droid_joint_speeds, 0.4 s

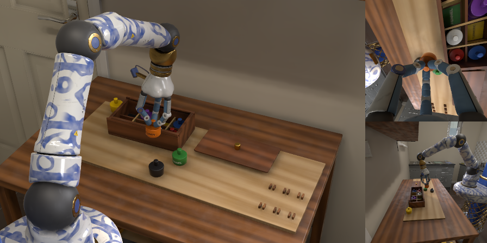R joints -16 38 -24 84 20 75 31, 536 27 143, -20 10 -97, 70 -68 -22, 8, tips 0 -11 146, 11 6 146, -11 7 146. Torso joints 503. Base. Camera -532 -594 1050, 72 36 -60, 43 -90 -2

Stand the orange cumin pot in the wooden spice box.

[-0.21, 0.32, 0.11, -0.68, 0.06, 0.26, 0.47, 1.00, 0.000, 0.000, 0.000, 0.000, 0.000, 0.000, 0.000, 0.000, 0.000, 0.000, 0.000, 0.000, 0.000]
